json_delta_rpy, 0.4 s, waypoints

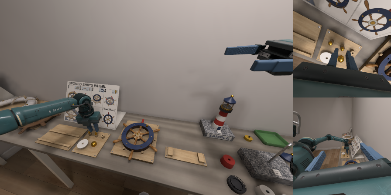R 373 -246 486, 19 98 -7, 97 -18 13, 110. L 531 301 60, 0 -1 -100, 1 -100 1, 24. Base. Camera 120 -2 522, 86 -2 -51, -2 -100 0

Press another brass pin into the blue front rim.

{"right": {"position": {"x": 0.2, "y": 0.0, "z": -0.3}}, "left": {"position": {"x": -0.2, "y": -0.2, "z": -7.6}, "rotation": {"roll": 0.1, "pitch": 0.0, "yaw": -0.1}}, "base": {"forward": -0.2, "left": 0.2, "turn_left": 0.0}}
